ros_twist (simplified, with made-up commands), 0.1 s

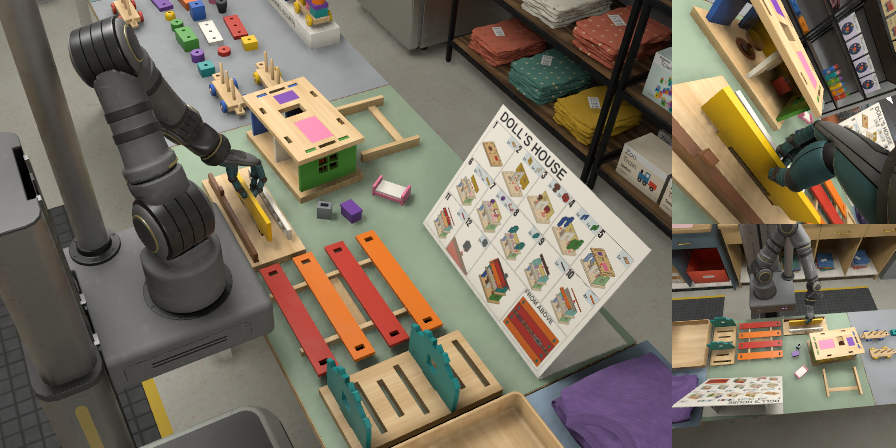R 260 245 77, 0 -24 -97, 100 0 0, 5, tips 13 30 104, 20 48 106, 5 48 105. Base. Camera -86 -856 1103, 32 64 -70, 90 -44 0

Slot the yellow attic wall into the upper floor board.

twist: {linear: {x: 0.053, y: 0.028, z: 0.209}, angular: {x: 0.00, y: 0.00, z: 0.00}}
gripper: {position: 0.000}
thumb: {thumb_x: 0.000, thumb_y: 0.000, thumb_z: 0.000}
index: {index_x: 0.000, index_y: 0.000, index_z: 0.000}
middle: {middle_x: 0.000, middle_y: 0.000, middle_z: 0.000}
cmd_vel: {linear: {x: 0.000, y: 0.000}, angular: {z: 0.00}}
